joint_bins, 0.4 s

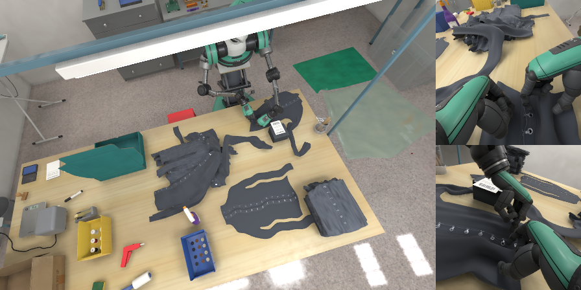R joints 42 23 -49 107 17 -67 62, 544 21 24, 7 38 -92, 100 1 8, 23, tips 15 20 124, 15 74 125, 7 44 74, -10 40 66, -21 39 60. L joints 70 7 -33 43 71 -84 -38, 611 30 28, -39 -17 -91, -47 88 4, 0, tips 21 -44 80, 18 -48 125, 6 -43 75, -10 -40 66, -22 -39 60. Torso joints 179. Base. Camera 1425 -381 1450, -44 3 -90, 24 97 -8

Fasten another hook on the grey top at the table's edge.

127 128 127 125 127 131 128 61 128 128 128 128 128 128 128 128 128 128 128 128 128 128 128 128 128 128 127 128 128 128 0 128 128 128 128 128 128 128 128 128 128 128 128 128 128 128 128 128 128 128
